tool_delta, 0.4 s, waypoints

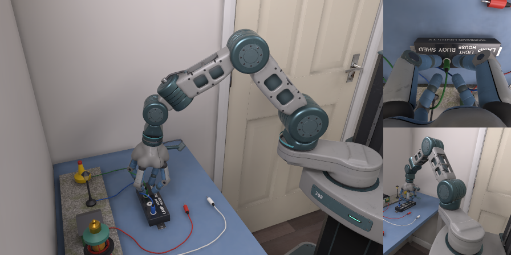R -131 630 759, -14 99 -4, -37 -9 -92, 34, tips 0 -26 158, 26 0 157, 0 26 157, -26 0 157. Camera 699, 1 48 87, 100 -1 0

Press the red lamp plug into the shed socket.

R518499451510495481501t500500500i500500500m500500500r499500500
